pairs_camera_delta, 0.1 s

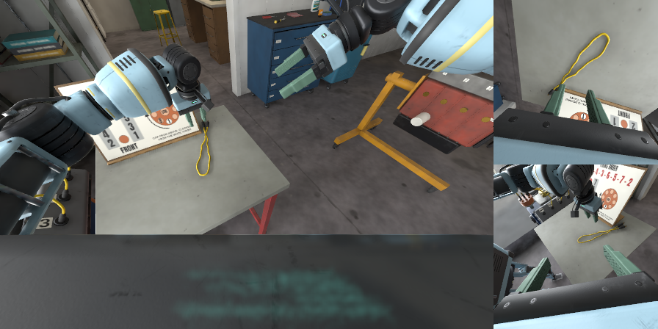R 88 -203 396, -77 39 51, 1 -78 62, 100. L -182 -162 603, -9 43 90, -83 47 -31, 40. Base. Head 0 52. Camera 1418, 0 -62 -79

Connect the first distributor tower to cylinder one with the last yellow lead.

R: position x=+0 y=+0 z=-1 | L: position x=-15 y=+21 z=+40 rotation rx=+6.3 ry=+4.7 rz=+12.8
